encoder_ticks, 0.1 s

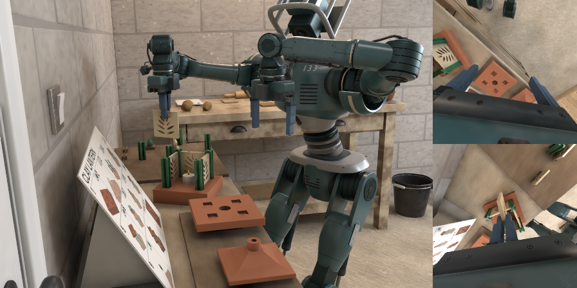R joints 100 39 -81 87 97 -106 -63, 499 -198 250, 0 0 -100, -92 -39 0, 6. L joints 112 43 -92 110 -71 96 -113, 405 159 246, 0 0 -100, 0 100 0, 110. Torso joints 392. Base. Camera 1225 907 479, -62 -74 -24, -76 65 -3
3186,2487,1128,3041,3156,844,1332,6,3319,2540,996,3299,1242,3143,767,110,392,0,0,2048

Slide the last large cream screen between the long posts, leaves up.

3188,2388,1117,2979,3156,863,1312,5,3318,2541,996,3300,1241,3142,767,110,393,0,0,2048
